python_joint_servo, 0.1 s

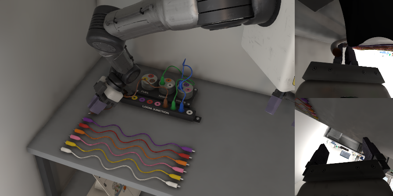R joints -31 5 -15 124 41 -103 33, 126 -67 983, -36 61 -71, -31 -79 -52, 94. L joints 56 30 -122 56 57 -73 -24, 456 441 867, -13 71 -69, -98 -18 0, 11. Torso joints 681. Base. Camera -582 568 1827, 71 -22 -66, -29 -96 0
right.servo_j([-0.544, 0.082, -0.254, 2.159, 0.710, -1.792, 0.567])
right.gripper.move(0.094)
left.servo_j([0.985, 0.523, -2.132, 0.971, 0.992, -1.278, -0.420])
left.gripper.move(0.011)
torso.move(0.681)
base.move(0.000, 0.000, 0.000)

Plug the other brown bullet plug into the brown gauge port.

left.servo_j([1.060, 0.629, -2.120, 1.176, 0.971, -1.272, -0.407])
left.gripper.move(0.000)
